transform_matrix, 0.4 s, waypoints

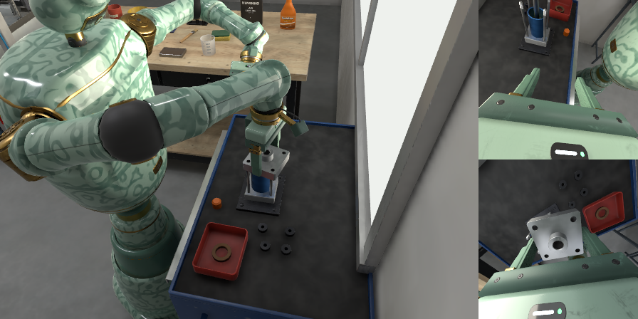R 478 -59 210, 0 -1 -100, -28 -96 1, 84. L 363 225 152, -1 -77 -64, -100 0 1, 70. Base. Camera 575 -636 795, -19 68 -71, 97 22 -5
right matrix: 0.961 -0.277 -0.004 0.478 -0.277 -0.961 -0.008 -0.059 -0.001 0.009 -1.000 0.210; gripper: 0.084
left matrix: 0.007 -1.000 -0.008 0.363 -0.643 0.001 -0.766 0.225 0.766 0.011 -0.643 0.152; gripper: 0.070
base: 0.000 0.000 0.000

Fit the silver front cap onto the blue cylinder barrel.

right matrix: 1.000 0.001 -0.005 0.456 0.001 -1.000 -0.003 0.004 -0.005 0.003 -1.000 0.217; gripper: 0.073
left matrix: 0.007 -1.000 -0.007 0.363 -0.643 0.001 -0.766 0.225 0.766 0.010 -0.643 0.152
